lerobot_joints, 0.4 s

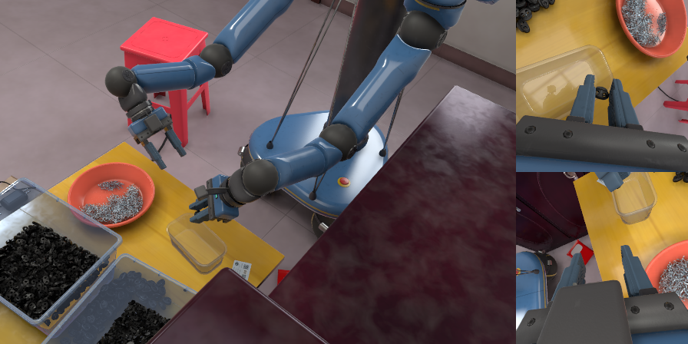R joints 2 52 57 53 -105 -66, 694 -63 657, -3 77 -63, 98 -9 -15, 50. L joints 0 48 66 33 -92 155, 749 94 628, 31 -54 -78, -59 -75 29, 22. Torso joints 258. Camera 1203 610 1522, -54 -42 -73, -68 73 9
{"right_j1.pos": 1.8, "right_j2.pos": 52.2, "right_j3.pos": 57.0, "right_j4.pos": 53.0, "right_j5.pos": -105.2, "right_j6.pos": -65.8, "right_grip.pos": 54, "left_j1.pos": -0.1, "left_j2.pos": 48.1, "left_j3.pos": 65.9, "left_j4.pos": 32.7, "left_j5.pos": -92.1, "left_j6.pos": 155.1, "left_grip.pos": 23, "t1.pos": 258.2}

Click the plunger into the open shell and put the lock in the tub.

{"right_j1.pos": 1.8, "right_j2.pos": 52.2, "right_j3.pos": 57.1, "right_j4.pos": 53.1, "right_j5.pos": -105.2, "right_j6.pos": -65.8, "right_grip.pos": 54, "left_j1.pos": -3.8, "left_j2.pos": 53.7, "left_j3.pos": 58.5, "left_j4.pos": 15.7, "left_j5.pos": -94.3, "left_j6.pos": 163.0, "left_grip.pos": 17, "t1.pos": 258.2}
